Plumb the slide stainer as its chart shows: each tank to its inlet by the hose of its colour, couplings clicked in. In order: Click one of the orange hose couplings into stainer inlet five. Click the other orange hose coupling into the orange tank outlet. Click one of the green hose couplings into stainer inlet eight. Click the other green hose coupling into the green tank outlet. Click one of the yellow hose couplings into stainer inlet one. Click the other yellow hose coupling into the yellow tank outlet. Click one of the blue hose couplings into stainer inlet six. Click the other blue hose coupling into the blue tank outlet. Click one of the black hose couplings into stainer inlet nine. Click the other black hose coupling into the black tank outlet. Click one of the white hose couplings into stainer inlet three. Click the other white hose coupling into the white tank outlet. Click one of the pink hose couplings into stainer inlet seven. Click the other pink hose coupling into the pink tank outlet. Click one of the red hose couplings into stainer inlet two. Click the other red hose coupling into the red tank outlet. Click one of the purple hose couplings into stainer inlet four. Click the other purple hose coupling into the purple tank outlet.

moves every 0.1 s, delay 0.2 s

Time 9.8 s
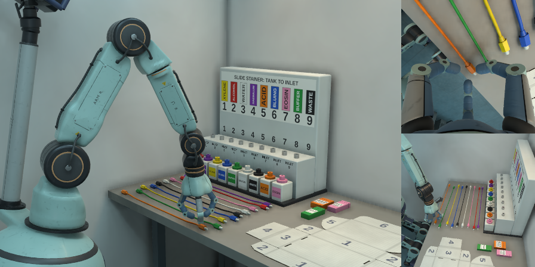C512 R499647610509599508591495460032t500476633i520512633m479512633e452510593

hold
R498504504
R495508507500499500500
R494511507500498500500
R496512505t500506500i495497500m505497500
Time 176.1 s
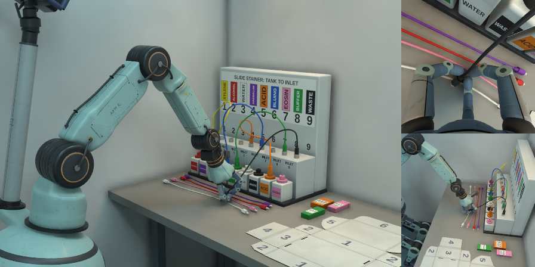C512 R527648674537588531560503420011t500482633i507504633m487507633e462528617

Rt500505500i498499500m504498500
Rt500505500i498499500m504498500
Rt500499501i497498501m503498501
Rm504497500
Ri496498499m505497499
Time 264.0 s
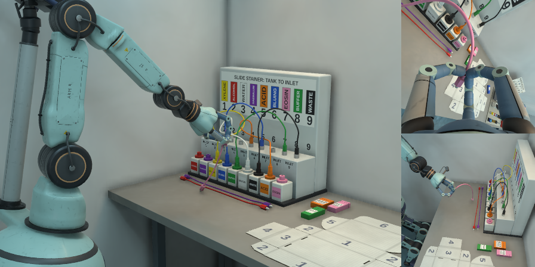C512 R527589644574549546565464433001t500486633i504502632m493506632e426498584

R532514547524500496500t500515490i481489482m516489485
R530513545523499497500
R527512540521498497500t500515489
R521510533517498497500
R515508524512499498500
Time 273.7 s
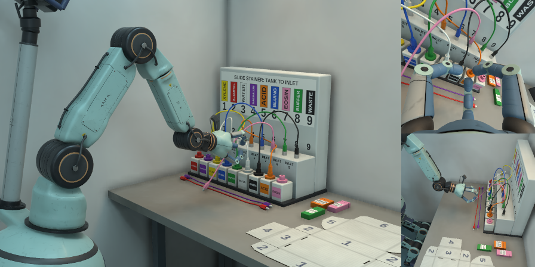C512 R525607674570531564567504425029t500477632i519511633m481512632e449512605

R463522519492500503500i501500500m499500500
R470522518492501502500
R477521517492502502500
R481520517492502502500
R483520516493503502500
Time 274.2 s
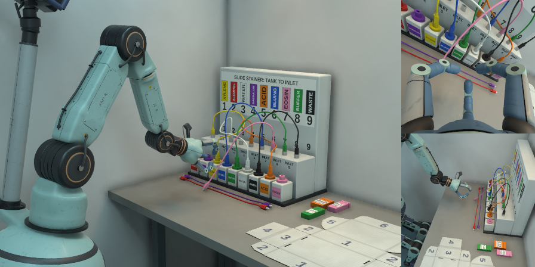C512 R507618682569543559566498425032t500476632i521512633m479512633e444514613

R485519516493504502500
R486518515493504502500
R487517514493504503500
R488516514493504504500
R491515514494505504500
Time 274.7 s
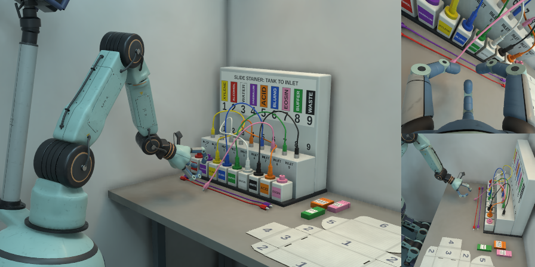C512 R499628691570552548561490421032t500476632i521512633m479512633e442520623

R494515513495505504500
R499514512496505504500
R502512510497506504500
R505510509498506504500
R507509508499506504500
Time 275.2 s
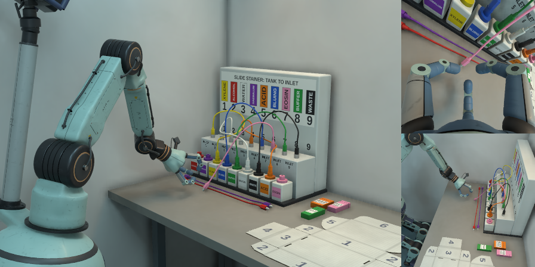C512 R496637697570562536554487417032t500476632i521512633m479512633e441526631

R509508507499506504500
R510507507499506504500
R510507506500506505500
R509506505500506505500
R506504504500504504500
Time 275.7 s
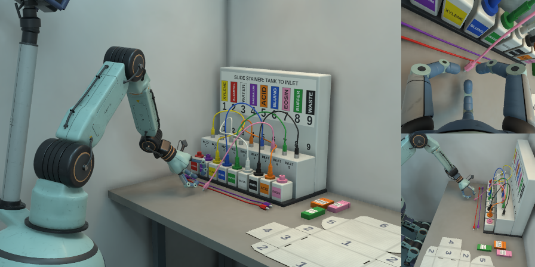C512 R500642701568568526545489411032t500476632i521512633m479512633e443531635

R504503503501502502500
R502501501501501501500
hold
hold
hold
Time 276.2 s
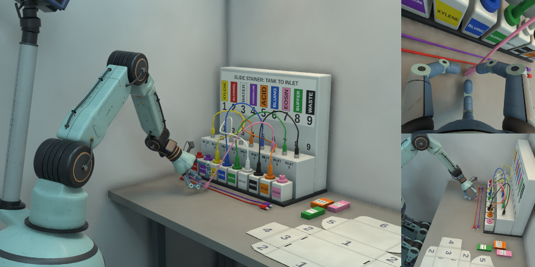C512 R502644703566572523541492409032t500476632i521512633m479512633e444532636

R503499499501504499500
R506499497503508498500
R511499495504510497500
R515500495504511497500t500506500i495497500m505497500
R514503497503507498500t500501500i498499500m501499500
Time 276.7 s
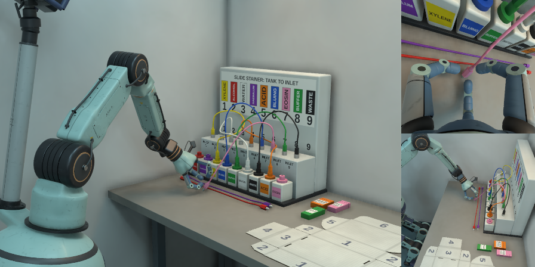C512 R506643701570569518530495405032t500476632i521512633m479512633e444534637

R512506499t500503498i495497497m505497497
R507504500t500504500i495497500m504498500
R502502500t500506500
Rt500503501
Rt500503500i496498500m504498500
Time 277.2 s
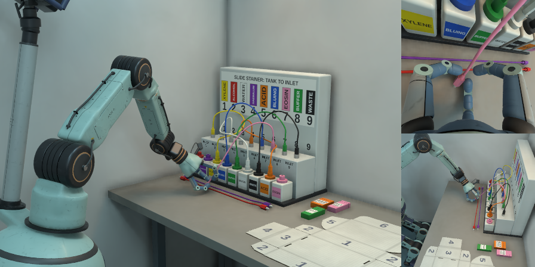C512 R510645701572567516526496403018t500483632i514508633m485509632e446536638

Rt500503500i495497500m504497500
Rt500504500m504497500
Rt500499500i495497500m499500500
Ri495497500
Ri495497499
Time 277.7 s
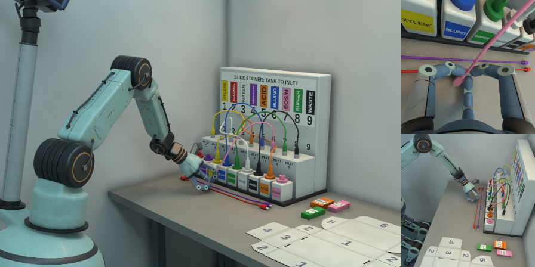C512 R510645701572567516526496403011t500485633i510506633m488507633e446536638

Ri495497499m499500500
Ri494497499
hold
Rt500501500m501500500
Rt500505498i496497495m505497497
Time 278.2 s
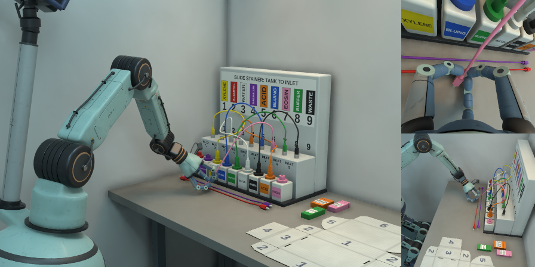C512 R510645701572567516526496403009t500483633i504503634m486508633e446536638

Rt500506497i494496494m507496496
Rt500505498i496497495m505497497
hold
hold
R500498499500500499500t500506497i493495494m506497497
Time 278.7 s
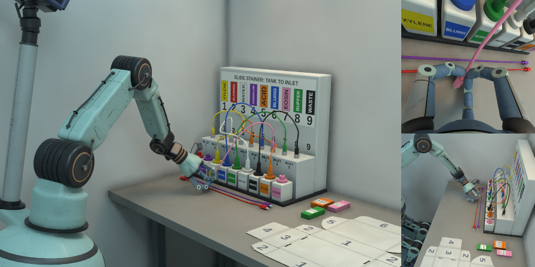C512 R510645701572567516526496403004t500485632i502502632m490506631e446536638

R500495498500498497500t500508496i490493491m509495494
R499491497500496495500i489493491
R499488496500495494500t500508496
R499485494500494492500i489493491m509495494
R500482493501492492500
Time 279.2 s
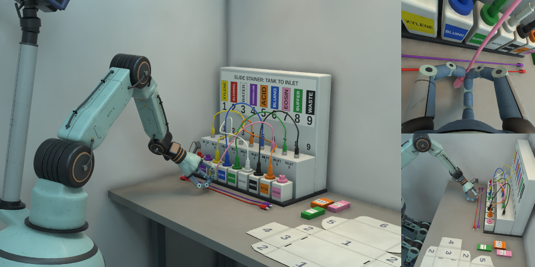C512 R510641699575563520530494405002t500487632i502502632m491505631e445534636

R501481493502492492500t500508495i488492490m509494493
R502481492503492492500i487492489m510494492
R503481491503492493500t500509494
R505481490503493494500i487491488m511494492
R507481488504493494500t500510494i486491488
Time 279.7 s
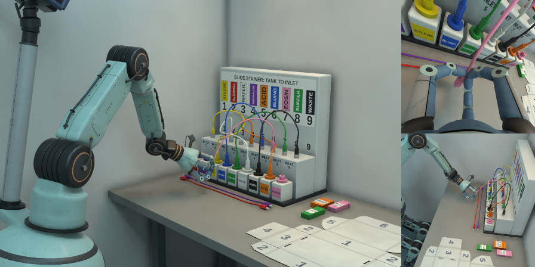C512 R511630695580549535544492410001t500487632i502502632m491505631e445527630

R509482487505493494500i486491487m512493491
R512484486505494495500t500511493m512493490
R514485486505495495500i485490486
R517486485505495496500i484490485m513492489
R519488483505495497500t500512492
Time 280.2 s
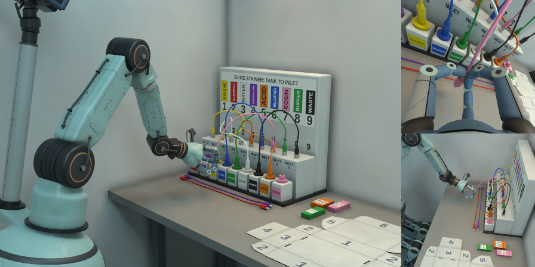C512 R516621689580538547552495415001t500487632i502502632m492505631e447521622

R521489482505496497500m514492488
R523488482505496497500i483489484
R524488481505496497500t500513491i483489483m515491487
R526488479505497498500i482489483
R529486477505497498500i482489482m515491486
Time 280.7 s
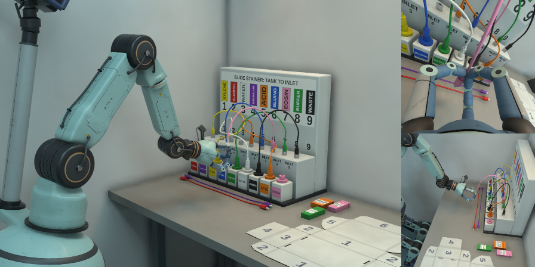C512 R529613678577528557560500420001t500487632i502502632m492505631e453519614

R532484475505497497500t500514491i481488482m516491486
R537482472505498497500t500514490i481488481m516491485
R542481469505499497500m517490485
R545487474504500496500t500515489i480488480m517490484
R547496482503501496500
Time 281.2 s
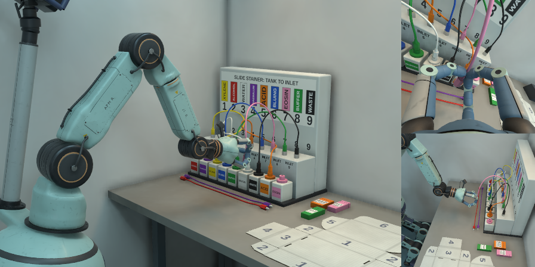C512 R546605665576520562563503422001t500488632i502502632m492505631e460518604

R543509496502500497500i480487479m518490483
R537518507502499498500t500517487i478486476m520489480
R529521513501499498500i477486475
R523520515
R515515513t500516488i477487476m520489481
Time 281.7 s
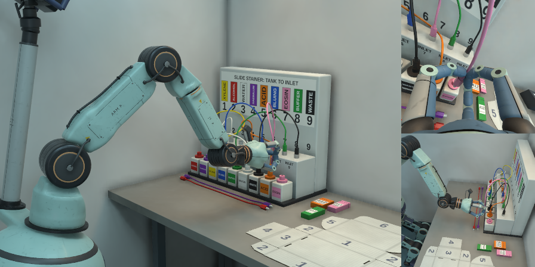C512 R569610664576513564564503423000t500489631i502501632m492504631e473531604

R509510509
R504504504t500515490i479488479m519490483
Rt500511493i483491485m514492488
R500500500t500501500i497499498m502499499
Rt500504497i492496494m507497496
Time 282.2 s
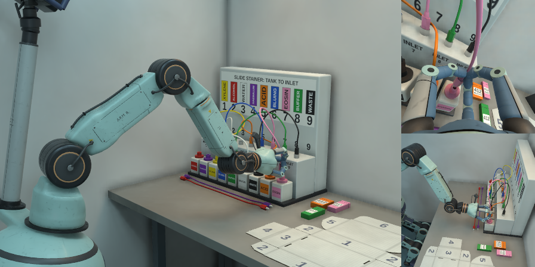C512 R573614667576513564564503423000t500490632i502501632m492504631e477536607

Rt500508495i489494490m511494492
R501502501497500498500i488492489m513493491
R501504501494500496500
R501505501495500497500
R502505500t500509494
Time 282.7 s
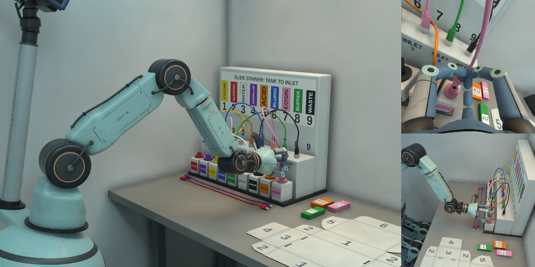C512 R573615667576514563564497423000t500489632i501501633m491504632e477537607

R503505500i487492488m513493490
R502505500t500510494
R500506500t500510493i487492487m514493489
R499508500t500511493i486491486m515492489
R499508500t500513491i483490483m517491486
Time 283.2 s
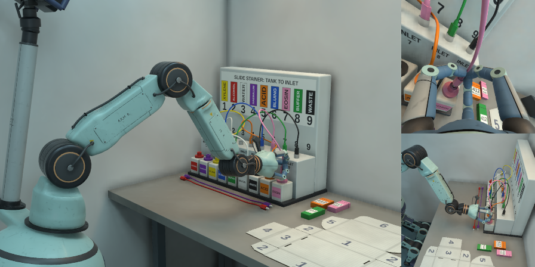C512 R574617667577514563564495423000t500489632i501501633m492504632e478539608

R500507500499500501500t500514489i481489480m519489483
Rt500516488i479488477m521488480
Rt500517486i477487474m523487477
Rt500518486i477486473
R499506501498500502500
R499507501496500504500
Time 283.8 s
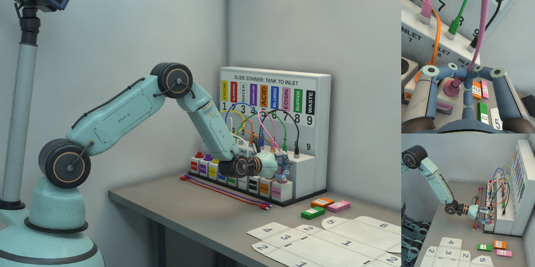C512 R574618667576515563564495423000t500490632i501501632m492504632e479539608

R499509500496500506500
R499513500495500506500
R499518500495500505500
R498523500496500505500
R499524499
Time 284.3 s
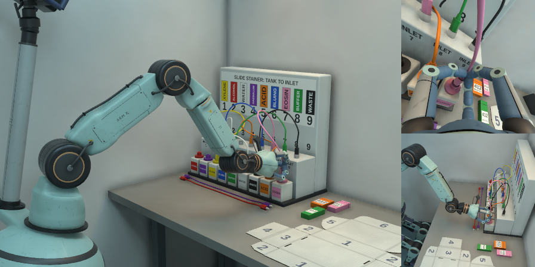C512 R573619668575523562564495424000t500490632i501501632m492505632e477537607

hold
hold
R499512500
R499504500
R499499500
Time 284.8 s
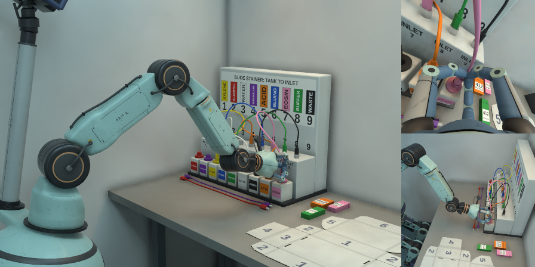C512 R573620668575525562564496424000t500490631i501501632m493505631e477537607

R499496499
hold
hold
R499501500
R499505500i477487474
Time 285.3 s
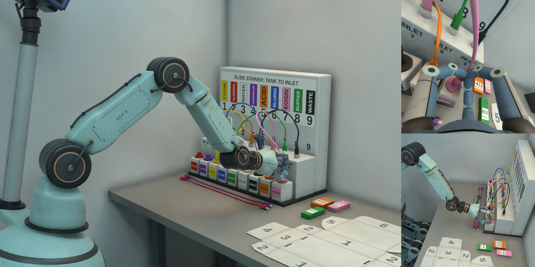C512 R573619668574528561564496424000t500490632i501501632m493504632e476535607

Rt500512490i484491482m517490484
R499503499t500501497i500500495m504498495
R500501500t500494501i512507500m494503501
R499498500t500493501i514508500m492504501
R499497499t500493502i516507501
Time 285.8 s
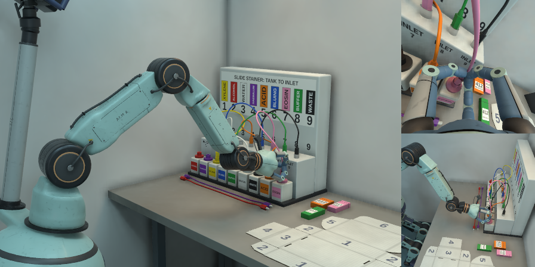C512 R573619668574527561564495424000t500489631i502502631m492505631e476536607

R499496499t500495501i508504501
R496497497t500499500i502501501
R491496493501500499500
R484495487m501500500
R479496482499499500500t500494500i505503500m495503500
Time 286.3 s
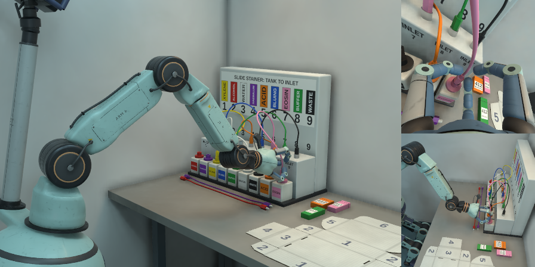C512 R572618667574527561565495424020t500482633i516509632m485509632e475533606

R477506481492499502500
R478516484485499503500m495503500
R483520490478497501500
R489520494472495500500
R493518497470493500500
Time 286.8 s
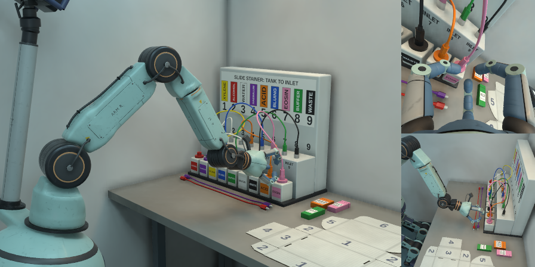C512 R560622658572540556567482428031t500476632i521512632m480512632e469526603

R494515498471491500500
R495514498471489501500
R496512498472487502500
R496511499473486503500
R497511498473485504500
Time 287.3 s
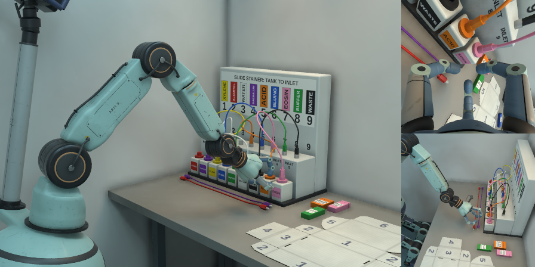C512 R556632656563567539577450460032t500476632i521512632m480512632e467524605

R497511498476485506500
R498510499478484507500
R498510500480482509500
R499510500482481510500
R499510500483480511500
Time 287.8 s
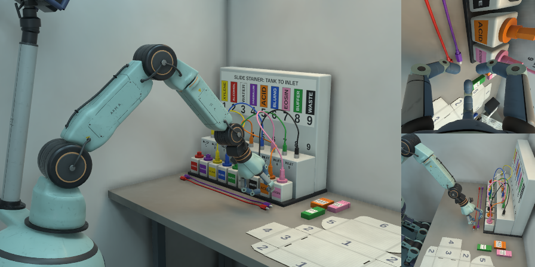C512 R555637655547585523587451504032t500476632i521512632m480512632e469528608

R500509500484479511500
R501509500487479512500
R501509500490480512500
R500508500493482511500
R500506499495485508500
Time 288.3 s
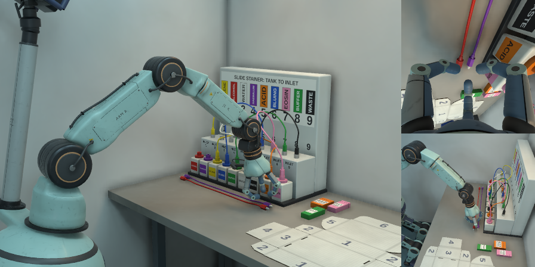C512 R554643654519598509583479552032t500476632i521512632m480512632e476539612

R501504499496489506500
R501503500498493505500
R500502500499496503500
hold
hold
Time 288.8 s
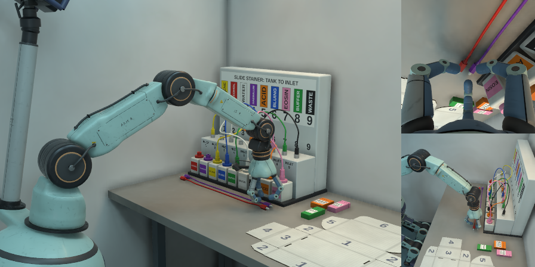C512 R554645654507600506573491568032t500476632i521512632m480512632e481546613

hold
R499504502500497500500
R497508503499493499500
R494513505499492499500
R494515505500493500500t500507500i495497500m505497500
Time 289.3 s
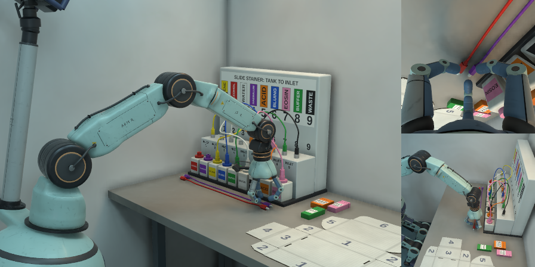C512 R553648655507600505568491572032t500476632i521512632m480512632e481547613

R496515503500495500500t500502500i499499500m501499500
R498513502t500504499i496498498m504498499
R499512501t500505497i494496496m504498499
Rt500507496i491495494m506497499
Rt500506496i492495495m506497499
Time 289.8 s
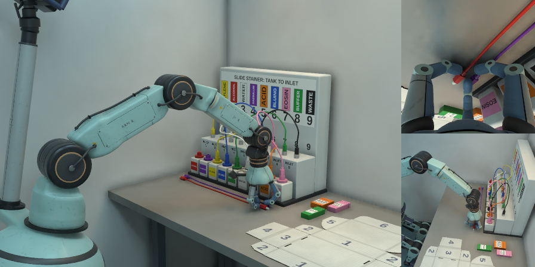C512 R552652656508599506564490576021t500481631i517510631m485508627e481549615

Rt500505498i494497497m506498501
R498507502
Rt500505498i497499500m504498502
Rt500505499i497498500m504499502
hold
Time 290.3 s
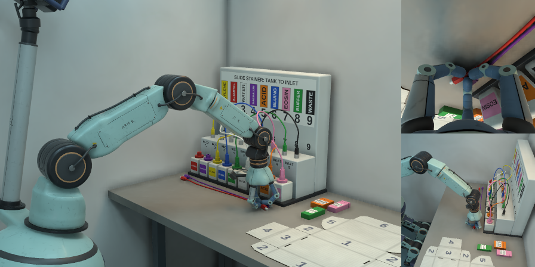C512 R552652656508600506564490576005t500487629i508505626m491504625e481549615

Rt500505499i497498500m504499501
Rt500505498i497498499m506498500
R498506501t500508495i493496495m510495496
R498504501i492495494m511495495
Rt500509495i491494493m512495494
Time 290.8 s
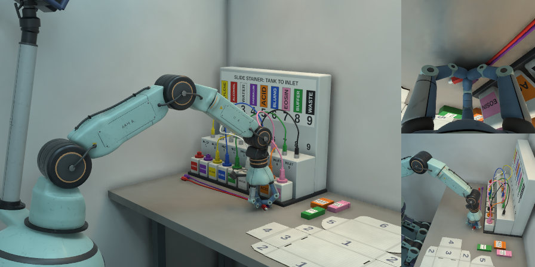C512 R552652656508599506564490576000t500492628i506504627m492503627e481549615

Ri490494493
Rm513494493
Rt500508496i490493492
Ri489493491
Rt500509495m514494492
